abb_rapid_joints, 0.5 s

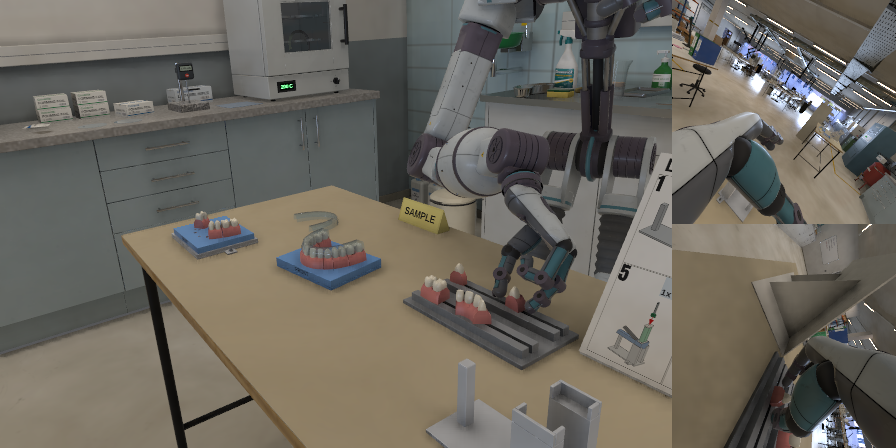R joints 37 13 -46 104 8 -58 -34, 665 100 46, 62 -19 -76, 29 96 -1, 23, tips 21 28 153, 23 88 155, 9 54 93. L joints 40 33 0 124 45 -66 77, 715 221 464, 43 -81 -39, -89 -45 -5, 119, tips 21 13 152, 30 -130 154, 6 -130 154. Torso joints 527. Camera 1411 376 449, -71 -61 -34, -64 77 -6
T_ROB_R: MoveAbsJ [36.7,13.4,-46.3,104.1,8.1,-58.3,-34.0], vmax, fine, tool0;
T_ROB_R: g_MoveTo 22.6;
T_ROB_R: Set_thumb [21.4,28.3,153.2];
T_ROB_R: Set_index [22.6,88.4,154.5];
T_ROB_R: Set_middle [8.6,54.2,92.6];
T_ROB_L: MoveAbsJ [39.6,33.4,-0.1,123.8,45.3,-66.0,77.0], vmax, fine, tool0;
T_ROB_L: g_MoveTo 119.0;
T_ROB_L: Set_thumb [21.4,13.5,151.9];
T_ROB_L: Set_index [29.9,-129.6,153.6];
T_ROB_L: Set_middle [5.8,-130.1,154.5];
Set_torso [526.5];

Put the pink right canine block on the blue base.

T_ROB_R: MoveAbsJ [36.4,13.5,-46.4,103.7,8.0,-57.6,-34.0], vmax, fine, tool0;
T_ROB_R: g_MoveTo 10.3;
T_ROB_R: Set_thumb [21.6,37.2,153.2];
T_ROB_R: Set_index [23.2,80.3,154.6];
T_ROB_R: Set_middle [8.6,54.4,92.2];
